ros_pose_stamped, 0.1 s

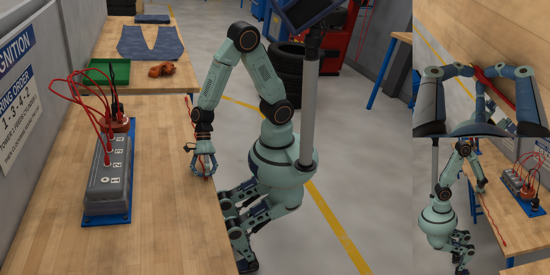R 304 202 7, 0 61 -80, 0 -80 -61, 21, tips 0 -22 132, 15 6 132, -16 7 132. Base. Camera 514 1176 834, -17 -82 -54, -98 16 6
pose: {position: {x: 0.3038, y: 0.2020, z: 0.0066}, orientation: {x: -0.947, y: 0.000, z: -0.002, w: 0.320}}
gripper: {position: 0.0209}
thumb: {thumb_x: 0.0000, thumb_y: -0.0217, thumb_z: 0.1318}
index: {index_x: 0.0151, index_y: 0.0059, index_z: 0.1319}
middle: {middle_x: -0.0160, middle_y: 0.0069, middle_z: 0.1322}
base: {forward: 0.0000, left: 0.0000, turn_left: 0.000}

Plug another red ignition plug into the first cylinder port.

pose: {position: {x: 0.3033, y: 0.2040, z: 0.0021}, orientation: {x: -0.947, y: 0.000, z: 0.001, w: 0.321}}
gripper: {position: 0.0054}
thumb: {thumb_x: 0.0000, thumb_y: -0.0178, thumb_z: 0.1311}
index: {index_x: 0.0111, index_y: 0.0068, index_z: 0.1304}
middle: {middle_x: -0.0101, middle_y: 0.0059, middle_z: 0.1304}
base: {forward: 0.0001, left: 0.0001, turn_left: 0.000}
